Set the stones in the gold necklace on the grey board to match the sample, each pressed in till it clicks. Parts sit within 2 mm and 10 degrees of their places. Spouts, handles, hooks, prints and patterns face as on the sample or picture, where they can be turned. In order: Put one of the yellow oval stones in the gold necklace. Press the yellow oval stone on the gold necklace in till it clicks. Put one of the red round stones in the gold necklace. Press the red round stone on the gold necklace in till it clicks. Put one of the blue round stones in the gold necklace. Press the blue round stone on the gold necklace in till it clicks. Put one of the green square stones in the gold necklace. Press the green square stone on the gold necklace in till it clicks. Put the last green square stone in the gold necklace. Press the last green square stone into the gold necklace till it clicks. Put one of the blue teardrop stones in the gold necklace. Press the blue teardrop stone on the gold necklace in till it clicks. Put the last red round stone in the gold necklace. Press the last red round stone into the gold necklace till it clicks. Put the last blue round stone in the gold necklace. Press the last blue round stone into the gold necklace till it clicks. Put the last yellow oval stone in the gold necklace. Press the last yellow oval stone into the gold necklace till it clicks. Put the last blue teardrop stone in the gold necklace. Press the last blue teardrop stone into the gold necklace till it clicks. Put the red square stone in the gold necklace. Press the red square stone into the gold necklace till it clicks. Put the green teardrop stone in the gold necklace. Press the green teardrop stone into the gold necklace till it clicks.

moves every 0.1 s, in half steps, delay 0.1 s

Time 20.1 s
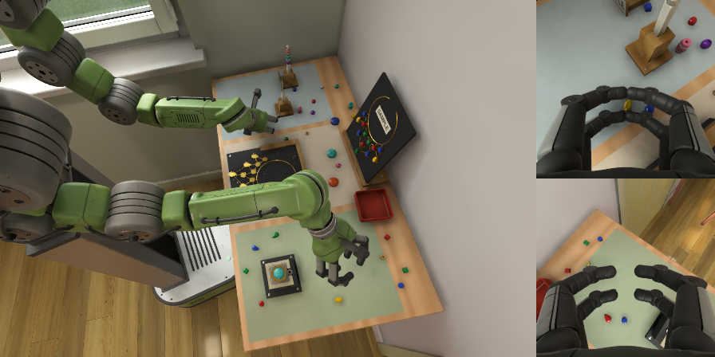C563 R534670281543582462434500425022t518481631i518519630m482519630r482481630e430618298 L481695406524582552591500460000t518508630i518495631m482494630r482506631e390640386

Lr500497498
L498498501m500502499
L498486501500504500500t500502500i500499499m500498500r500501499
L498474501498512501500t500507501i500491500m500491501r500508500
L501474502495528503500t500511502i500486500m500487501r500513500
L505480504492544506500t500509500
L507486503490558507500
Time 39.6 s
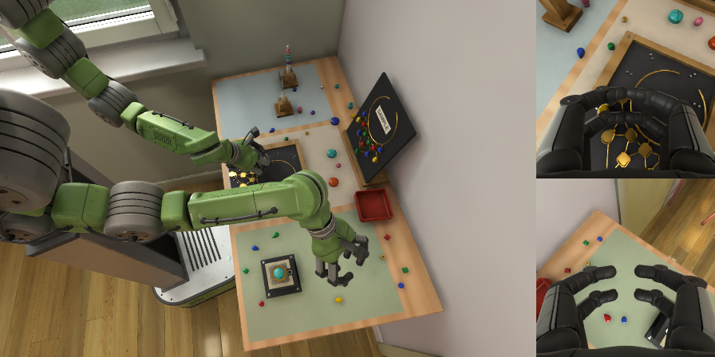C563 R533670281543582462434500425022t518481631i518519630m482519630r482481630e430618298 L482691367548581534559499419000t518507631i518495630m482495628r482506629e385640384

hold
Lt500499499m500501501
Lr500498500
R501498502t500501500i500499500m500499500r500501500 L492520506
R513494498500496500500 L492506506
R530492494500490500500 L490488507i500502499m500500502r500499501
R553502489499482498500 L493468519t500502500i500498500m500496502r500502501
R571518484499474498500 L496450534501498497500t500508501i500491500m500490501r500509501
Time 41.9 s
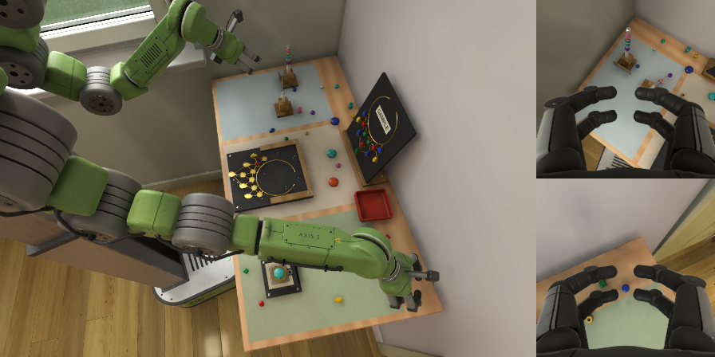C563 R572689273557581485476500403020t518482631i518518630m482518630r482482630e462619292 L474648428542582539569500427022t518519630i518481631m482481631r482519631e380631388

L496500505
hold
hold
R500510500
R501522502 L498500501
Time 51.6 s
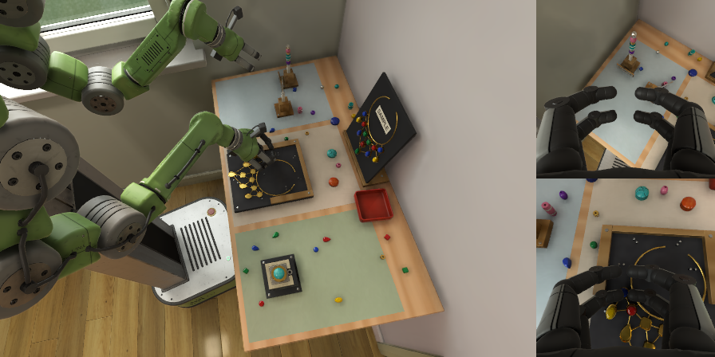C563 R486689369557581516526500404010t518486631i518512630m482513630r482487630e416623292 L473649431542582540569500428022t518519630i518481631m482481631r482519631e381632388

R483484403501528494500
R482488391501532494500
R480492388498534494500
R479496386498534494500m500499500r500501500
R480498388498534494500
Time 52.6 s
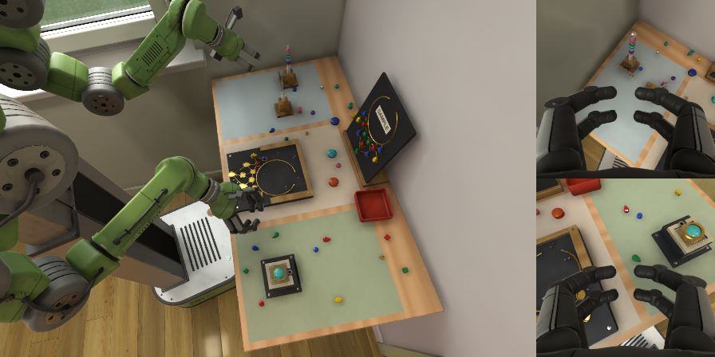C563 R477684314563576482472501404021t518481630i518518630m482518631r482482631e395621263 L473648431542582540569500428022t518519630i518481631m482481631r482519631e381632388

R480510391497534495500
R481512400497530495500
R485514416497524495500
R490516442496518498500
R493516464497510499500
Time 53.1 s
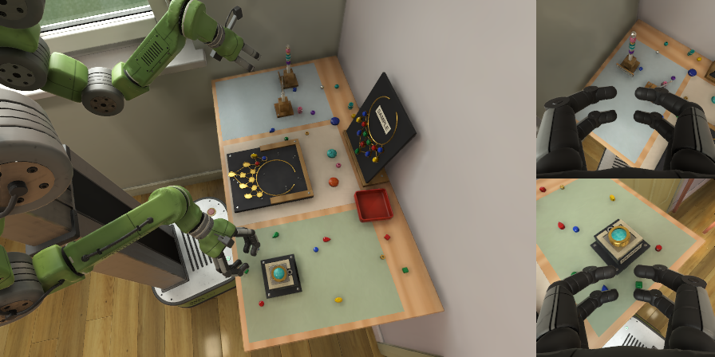C563 R472687287559573465448501415021t518481630i518518630m482518631r482482631e375619266 L473648431542582540569500428022t518519630i518481631m482481631r482519631e381632388

R498510482499504498500
Re489528498
hold
Re496528491
Re494528492
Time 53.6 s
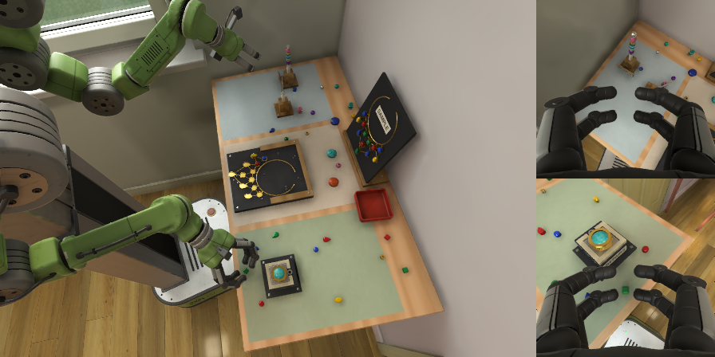C563 R471689282557572461444500417021t518481630i518518630m482518631r482482631e371619271 L473648431542582540569500428022t518519630i518481631m482481631r482519631e381632388

Re494528492
R501500502
Re496532493
hold
R500500500
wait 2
R500512500t500501499i500499499m500498499r500502499
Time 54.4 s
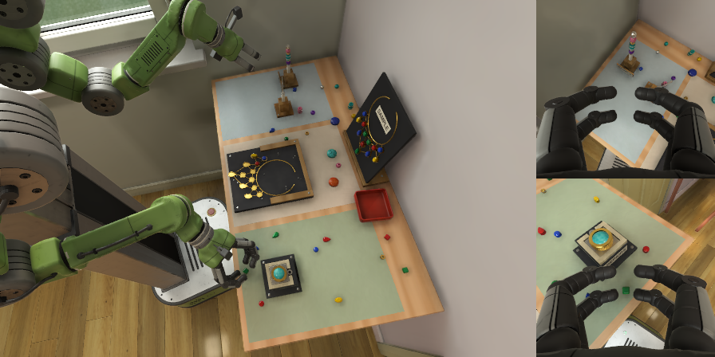C563 R472689282557572461444500417021t518481630i518518630m482518631r482482631e372619271 L473648431542582540569500428022t518519630i518481631m482481631r482519631e381632388

R500524500t500503499i500495498m500495498r500505498
R500528500500502500500t500501500i500499500m500499499r500502499
R500522500t500503499i500495498m500495498r500505498
R498516501t500503501i500497501m500497501r500503501
R498512501t500504501r500503501
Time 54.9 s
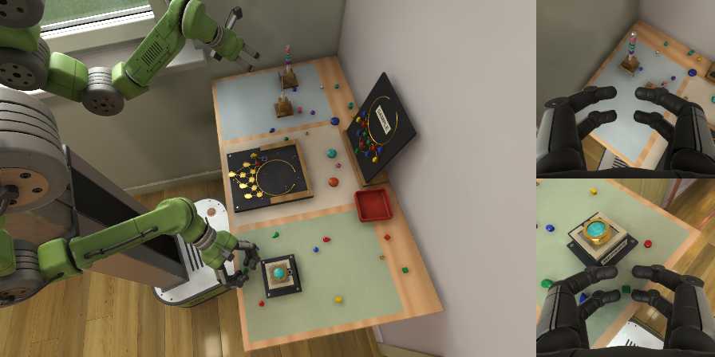C563 R472694282557572460443500418015t518484629i518515629m482514629r482486629e373622272 L473648431542582540569500428022t518519630i518481631m482481631r482519631e381632388

R500506500t500503501i500497502m500497502r500503502
R500502500t500504501i500496501m500496501r500504501
Rt500504500i500495500m500495500r500505500
Rt500504500i500495500m500500499r500500499e492524498
Rt500504500i500495500m500500499r500500499e489524498
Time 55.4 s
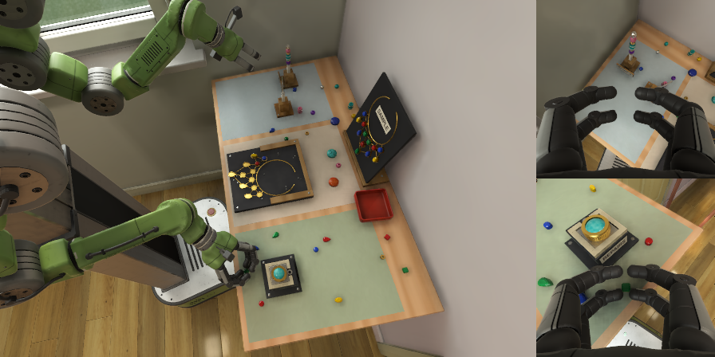C563 R472695282557572461443500418003t518490631i518509631m482512632r482489632e374622272 L473648431542582540569500428022t518519630i518481631m482481631r482519631e381632388

Rt500504500i500495500e489526498
Rt500504500i500497500e492526498
Rt500503497i500493495m500492496r500508496e492526498
Rt500500498i500497497m500496498r500504498e492526498
Re492526498
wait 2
R499486510500498500500
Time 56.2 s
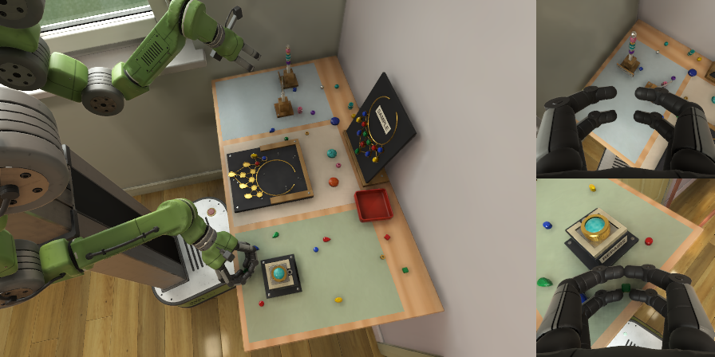C563 R472695282557572460443500418000t518492630i518505630m482512630r482488631e374622272 L473648431542582540569500428022t518519630i518481631m482481631r482519631e381632388

R501472523500496500500e522506461 Le500498500
R503466551500490500500
R504468574500486500500
R505472590500484500500
R505478600500482500500
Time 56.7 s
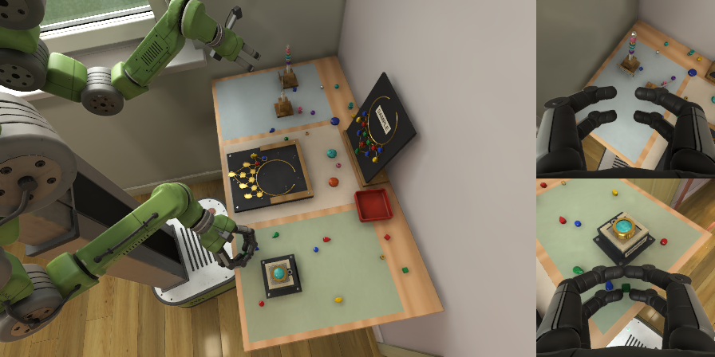C563 R472688294560572465450500414000t518492630i518505630m482512630r482488631e384623260 L473648431542582540569500428022t518519630i518481631m482481631r482519631e381632388

R504482603500480500500
R503486604500480500500
R503488604501480502500
R503490604501480502500
R503494602500480500500
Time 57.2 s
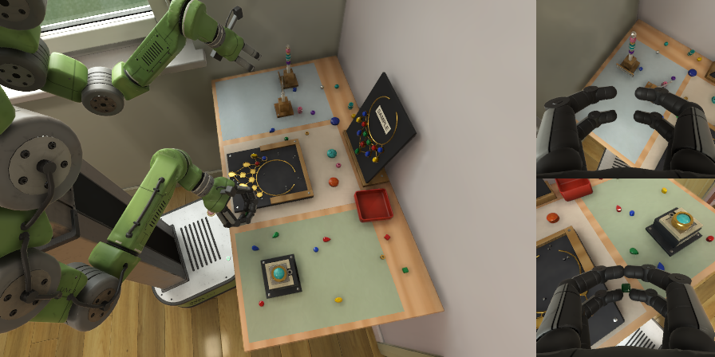C563 R474685322565572477466500406000t518492630i518505630m482512630r482488631e406630263 L473648431542582540569500428022t518519630i518481631m482481631r482519631e381632388

R503496602500480500500
R503500602501480502500
R504502599501480502500
R502508585500482500500
R501512569500486500500
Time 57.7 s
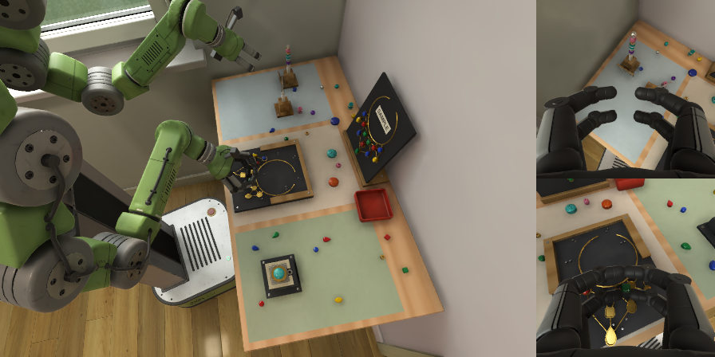C563 R475685349569572488483500401000t518492630i518505630m482512630r482488631e414636280 L473648431542582540569500428022t518519630i518481631m482481631r482519631e381632388

R500514546503490501500
R499514527
R498510511
hold
hold
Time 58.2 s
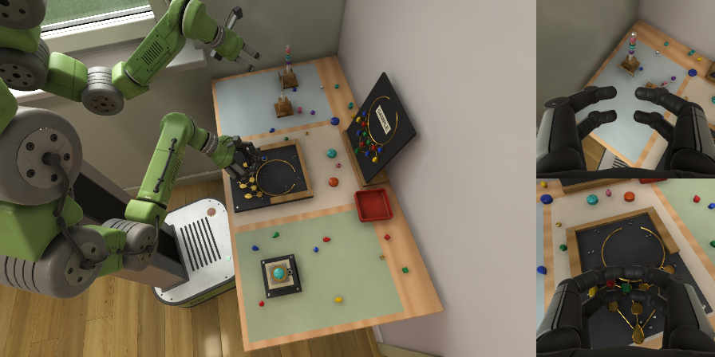C563 R475688358569572492489500401000t518492630i518505630m482512630r482488631e416638288 L473648431542582540569500428022t518519630i518481631m482481631r482519631e381632388

hold
hold
hold
R498498497
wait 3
R500506500
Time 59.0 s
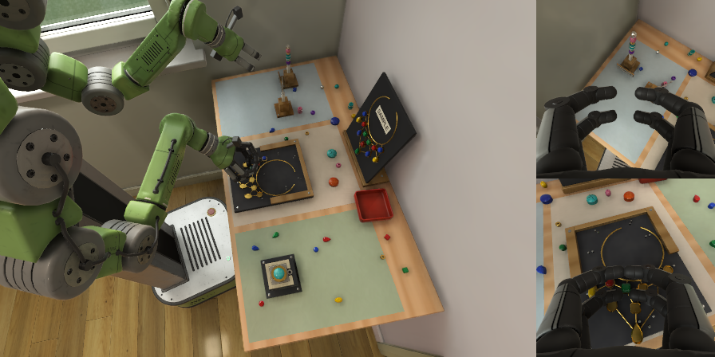C563 R475688358569572493489500401000t518492630i518505630m482512630r482488631e416638287 L473648431542582540569500428022t518519630i518481631m482481631r482519631e381632388

R500512500500498500500
R500514500
R500512500
R499510498t500499500i500501500m500498499r500502499
Rt500496500i500506500m500501499r500499499
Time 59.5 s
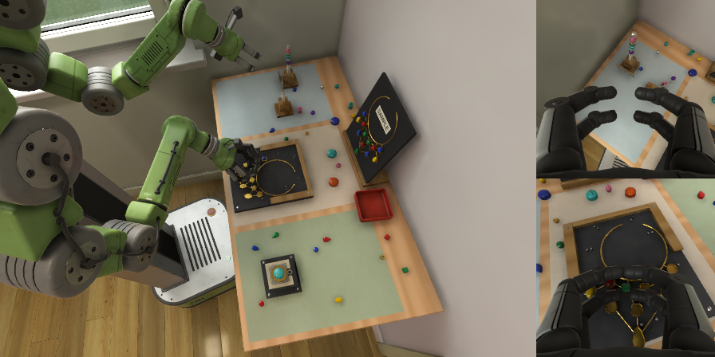C563 R475691358569572493490500401000t518492630i518505630m482512630r482488631e416639288 L473648431542582540569500428022t518519630i518481631m482481631r482519631e381632388

R497502499t500494501i500509501m500503500r500497500
hold
hold
R499496498t500498500
R499492498
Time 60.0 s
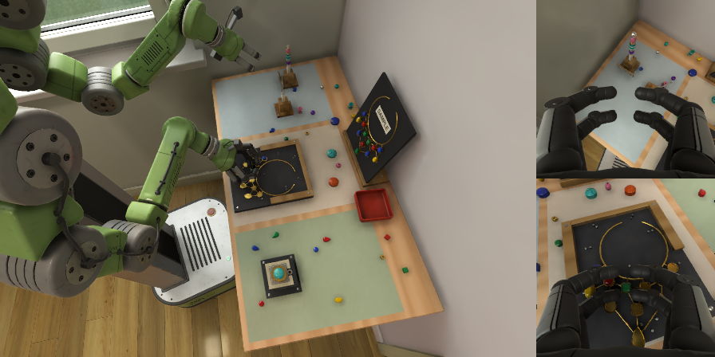C563 R475691358569572493490500401012t518486631i518514631m482515630r482486630e416639287 L473648431542582540569500428022t518519630i518481631m482481631r482519631e381632388

R499486498
R499486498
R499490498
R500494500
hold
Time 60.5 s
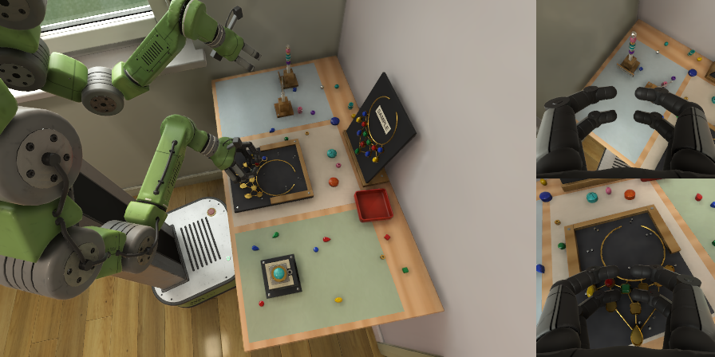C563 R475689358569572493490500401013t518485631i518514631m482515630r482486630e416639287 L473648431542582540569500428022t518519630i518481631m482481631r482519631e381632388

hold
hold
R509498499499500503500t500506500i500494500m500495500r500505500
R518498498500500507500
R515500497501500509500m500495500r500505500
R505502497501500509500t500504500i500494500m500495500r500505500
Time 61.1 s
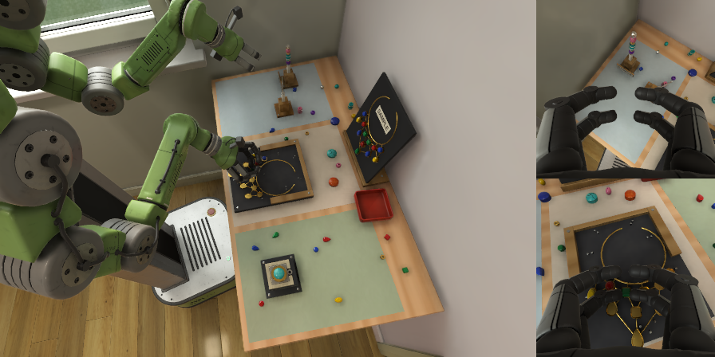C563 R477689358567574493490500401005t518489631i518511631m482512630r482489631e416638288 L473648431542582540569500428022t518519630i518481631m482481631r482519631e381632388

R501506497t500504500i500495500m500495500r500505500
R499510498t500504500m500495500r500505500
R499512498t500501499i500497498m500498499r500502499
R498514497t500502498i500495497m500496498r500503498
R497520495r500503499
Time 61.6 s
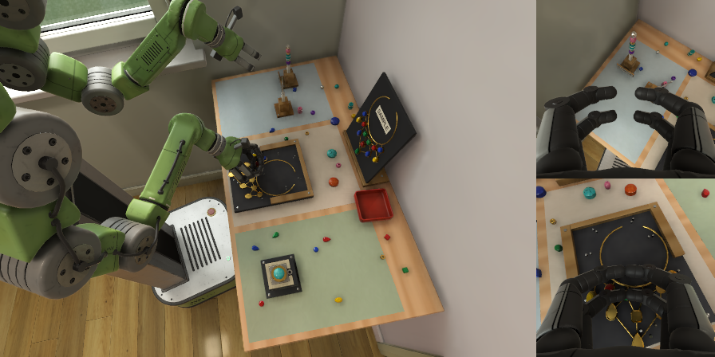C563 R478690358564576494490500401000t518493631i518506632m482507630r482494630e416638288 L473648431542582540569500428022t518519630i518481631m482481631r482519631e381632388

R497522495
R497522495m500497500r500503500
hold
hold
R496506493m500497501r500502501
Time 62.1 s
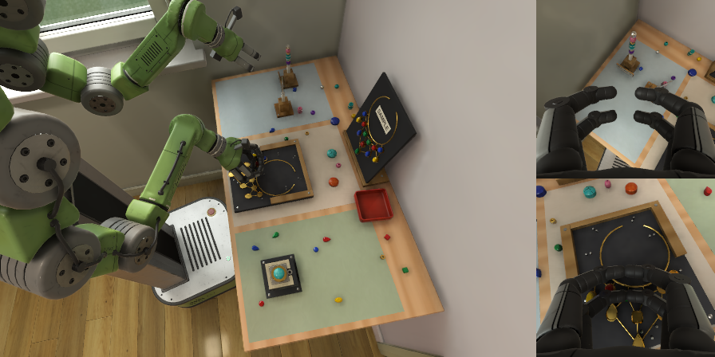C563 R478690358564576494490501401000t518493631i518505631m482507628r482495628e416639288 L473648431542582540569500428022t518519630i518481631m482481631r482519631e381632388

R499490491498502501500t500501499
R517480482t500498499i500501499m500502501r500498501
R538474470499504498500t500492499i500508499m500508500r500492500
R560480453500508500500t500489501i500513500m500512500r500488500
R575484440500510500500t500491501
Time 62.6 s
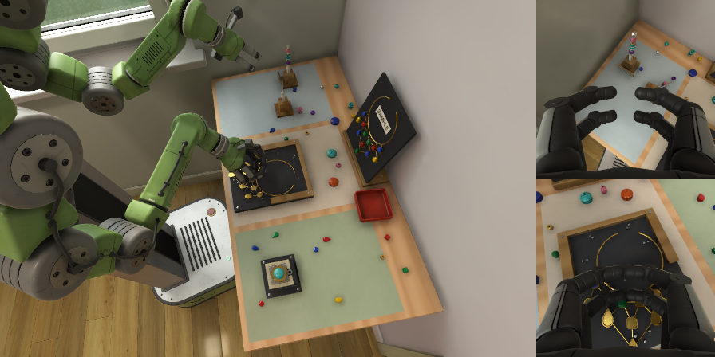C563 R482687355563577493488500401001t518490630i518507630m482509630r482492630e415638287 L473649431542582540569500428022t518519630i518481631m482481631r482519631e381632388

R585490433500510500500
R589492431500510500500i500503500
R590492430500512500500m500500501
R589494431500512500500t500501500
R589496431500512500500m500499500
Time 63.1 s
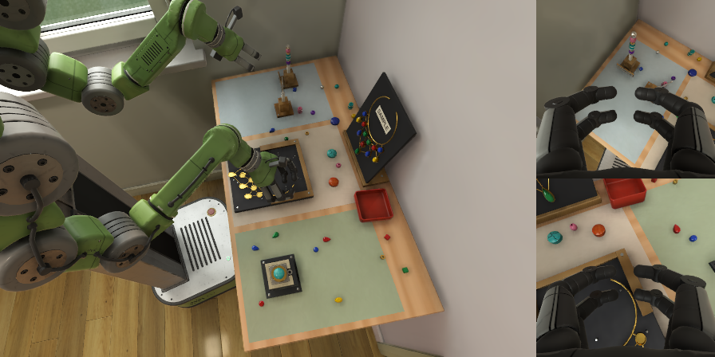C563 R504685337561578487479500402021t518481631i518518631m482519631r482482631e412638290 L473648431542582540569500428022t518519630i518481631m482481631r482519631e381632388

R590496430500512500500
R590496430500512500500
R590498430500512500500
R589500431500510500500
R589500431500510500500
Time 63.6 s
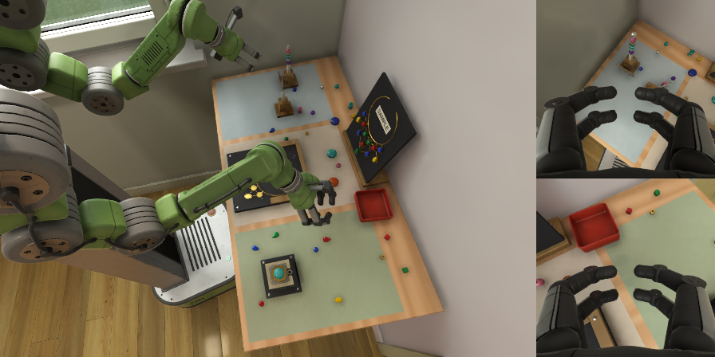C563 R528684319558579481469500405020t518482631i518518631m482518631r482482631e421639298 L473648431542582540569500428022t518519630i518481631m482481631r482519631e381632388

R589500431498512501500
R589500431498512501500
R590502433500512500500
R589504431500512500500
R589504431501510502500
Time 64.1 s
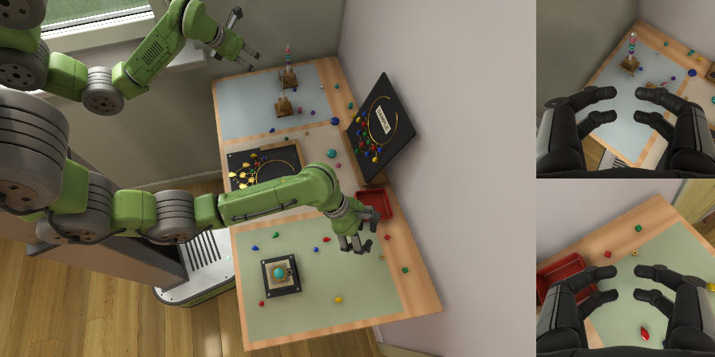C563 R551685301555580475459500409020t518482631i518518631m482518631r482482631e441637301 L473648431542582540569500428022t518519630i518481631m482481631r482519631e381632388

R588506434501510502500
R578508440500510500500
R565510449500508500500
R545510467
R528508481502502499500
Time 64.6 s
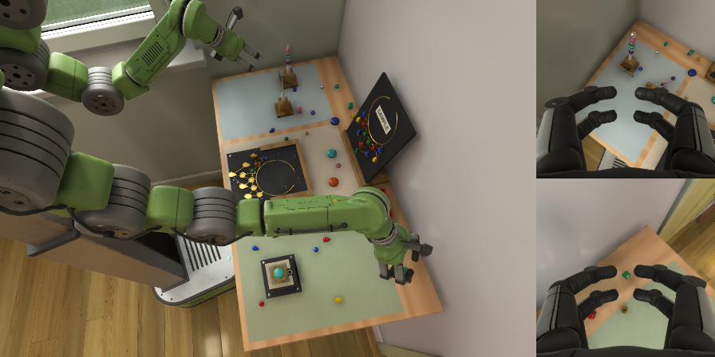C563 R573688284551581471451500413020t518482631i518518631m482518631r482482631e464629299 L474648431542582540569500428022t518519630i518481631m482481631r482519631e380632388

R510506493
hold
R496498501499500498500
hold
R498498501
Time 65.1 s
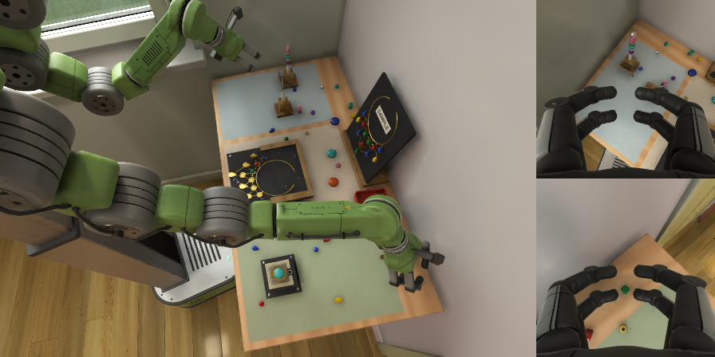C563 R577690281551581471450500413020t518482631i518518631m482518631r482482631e468627298 L473648431542582540569500428022t518519630i518481631m482481631r482519631e380632388

hold
hold
hold
R497498502
hold
hold
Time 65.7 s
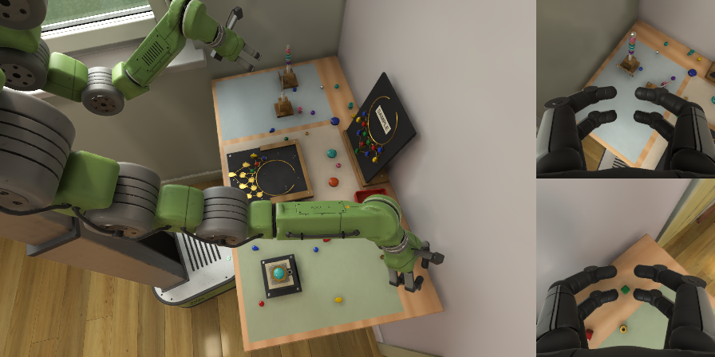C563 R577690281552580471451500413020t518482631i518518631m482518631r482482631e468627298 L473648431542582540569500428022t518519630i518481631m482481631r482519631e380632388

hold
R500510500500502500500
R500522500500504500500
R498524501
R498520501t500503500i500497500m500497500r500503500
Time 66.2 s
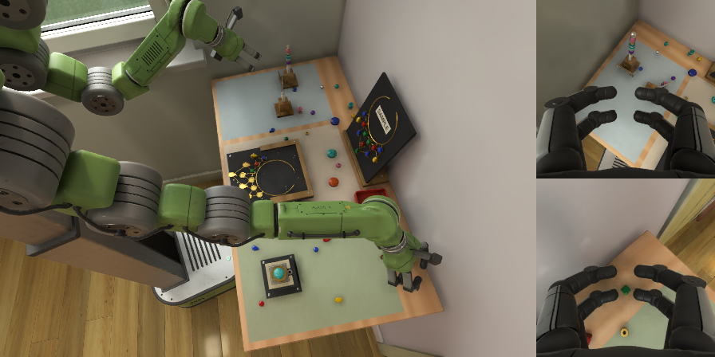C563 R577693281551581470449500414020t518482631i518518631m482518631r482482631e469627298 L473648431542582540569500428022t518519630i518481631m482481631r482519631e380632388

R498514501t500505500i500495500m500495500r500505500
R497510499i500495500m500495500
R497504499t500504500i500495500m500495500r500505500
Rt500503500i500495500m500495500r500505500
Rt500503500i500495500m500498500r500502500
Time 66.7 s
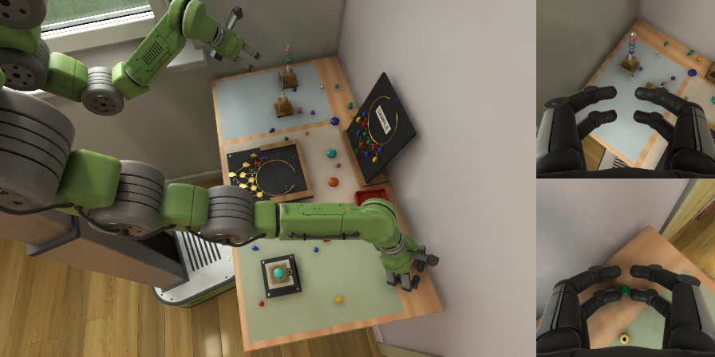C563 R577696281551580470449500414009t518488631i518513631m482513631r482487631e470627298 L473648431542582540569500428022t518519630i518481631m482481631r482519631e380632388

Rt500504500i500495500m500500499r500500499
Rt500504500i500495500m500500499r500500499
Rt500504500i500495500
Rt500504500
Rt500502497i500495496m500494497r500505497
Rt500500498i500498498m500497499r500503499
